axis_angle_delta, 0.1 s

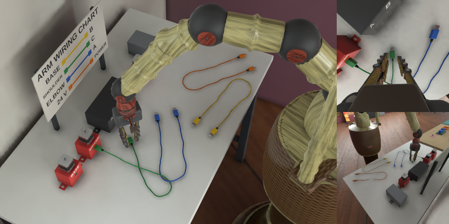R 554 394 857, 0 0 -100, -33 -94 0, 30. Base. Camera -297 932 2338, 46 -39 -80, -66 -75 -1

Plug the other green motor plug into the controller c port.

position: -0.1 0.0 -1.2; rotation: 0.38 -0.92 0.13 0.4
base: 0.0 0.0 0.0
